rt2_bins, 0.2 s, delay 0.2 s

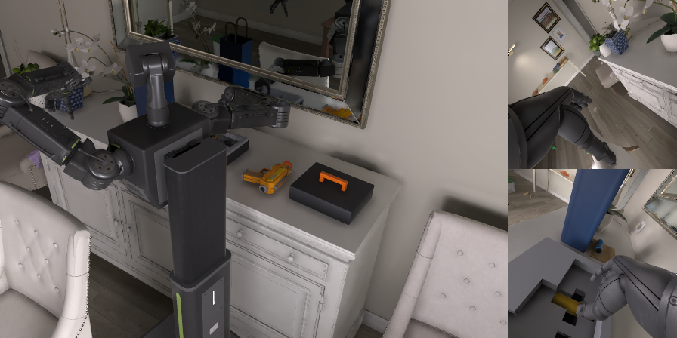R 333 -520 1032, -4 22 -97, 100 0 -4, 30, tips 12 10 104, 13 68 105, 6 37 60, -8 34 52, -18 34 48. L 515 46 1259, 0 0 -100, -100 0 0, 81, tips 13 10 103, 18 -89 104, 3 -90 105, -11 -90 102, -24 -88 86. Base. Camera -934 797 2078, 50 -65 -57, -77 -63 4

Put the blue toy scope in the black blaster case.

0 142 124 130 133 138 102 165 128 128 128 128 128 128 128 128 128 128 128 129 128 128 128 128 128 128 128 128 128 0 128 128 128 128 128 128 128 128 128 128 128 128 128 128 128 128 128 128
